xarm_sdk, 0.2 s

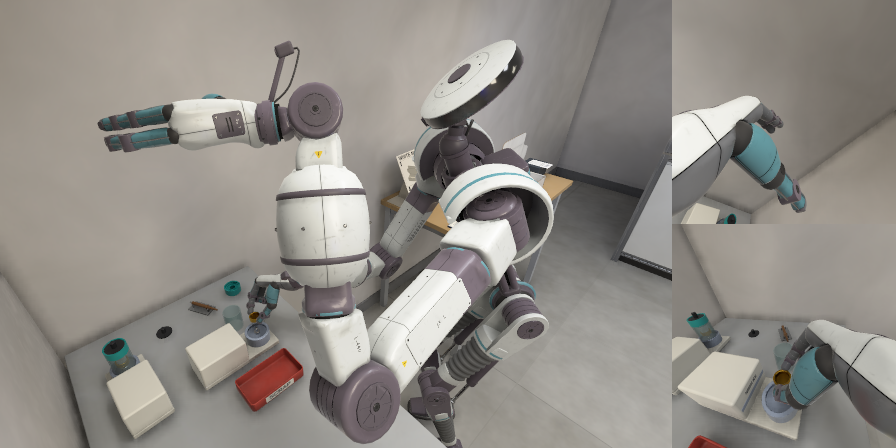R 680 122 108, 43 43 -79, 71 -71 1, 15, tips 22 33 153, 23 82 154, 9 56 79. L 693 345 766, 87 -47 -15, -48 -87 -7, 119, tips 21 14 152, 30 -130 154, 6 -130 154. Base. Camera 390 896 923, 4 -84 -53, -100 -3 -2
right.set_servo_cartesian([680.5, 122.3, 107.6, 179.6, -37.4, 45.2])
right.set_gripper_position(110)
right.move_thumb(21.6, 33.0, 152.9)
right.move_index(23.1, 82.0, 154.3)
right.move_middle(8.8, 55.5, 78.8)
left.set_servo_cartesian([693.3, 344.8, 766.2, -154.5, -80.1, -54.0])
left.set_gripper_position(850)
left.move_thumb(21.4, 13.5, 151.9)
left.move_index(29.9, -129.6, 153.6)
left.move_middle(5.8, -130.1, 154.5)
base.move(0.0, 0.0, 0.0)

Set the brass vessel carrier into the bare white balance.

right.set_servo_cartesian([678.6, 134.3, 99.6, 179.6, -37.4, 45.2])
right.set_gripper_position(4)
right.move_thumb(22.4, 41.5, 151.3)
right.move_index(23.9, 74.9, 152.9)
right.move_middle(8.8, 55.6, 78.8)
left.set_servo_cartesian([693.2, 344.9, 766.3, -154.4, -80.1, -54.1])
